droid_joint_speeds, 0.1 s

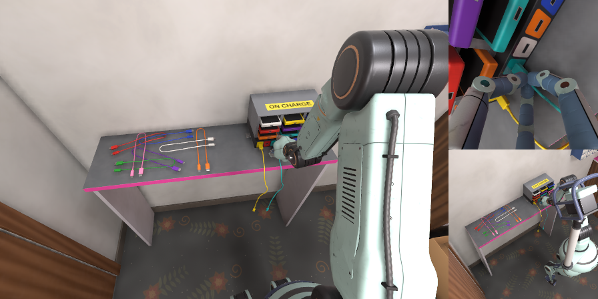R joints 20 34 125 163 33 9, 524 -166 882, 71 -12 -69, -69 10 -72, 1, tips 0 -2 143, 5 10 146, -6 10 146. Torso joints 278. Base. Head -15 50. Camera 46 190 1524, 62 -17 -77, -26 -97 0

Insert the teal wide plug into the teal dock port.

[0.01, -0.01, 0.02, -0.01, 0.01, 0.00, 0.98, 0.000, 0.000, 0.000, 0.000, 0.000, 0.000, 0.000, 0.000, 0.000, 0.000, 0.000, 0.000, 0.00, 0.00, 0.00]
